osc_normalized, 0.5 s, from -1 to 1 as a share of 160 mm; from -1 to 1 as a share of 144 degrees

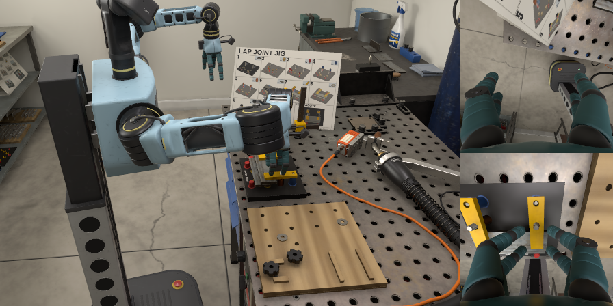R 452 -113 85, 0 0 -100, -18 -98 0, 32, tips 19 -24 130, 19 24 130, -19 24 130, -19 -24 130. L 387 418 207, 0 0 -100, 0 -100 0, 112, tips 19 66 131, 19 -66 131, -19 -66 131, -19 66 131. Base. Camera 47 -1071 777, 22 82 -53, 96 -27 -1

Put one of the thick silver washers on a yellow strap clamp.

[0.000, 0.000, 0.016, 0.000, 0.000, 0.000, 0.29, 0.000, -0.017, 0.007, 0.000, 0.021, 0.007, 0.000, 0.024, 0.007, 0.000, -0.014, 0.010, 0.000, 0.000, 0.000, 0.000, 0.000, 0.000, -1.00, 0.000, 0.000, 0.000, 0.000, 0.000, 0.000, 0.000, 0.000, 0.000, 0.000, 0.000, 0.000, 0.000, 0.000, 0.000]
